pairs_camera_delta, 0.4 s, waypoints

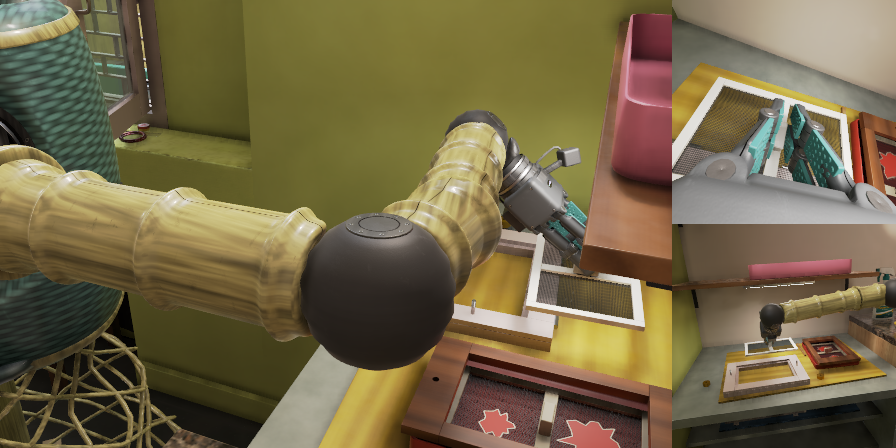R 363 42 925, 73 68 5, -33 42 -84, 12. Camera 564, 0 -89 -45

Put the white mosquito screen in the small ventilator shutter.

position x=-83 y=-27 z=+54 rotation rx=+0.0 ry=+0.4 rz=+0.3 grip=-12
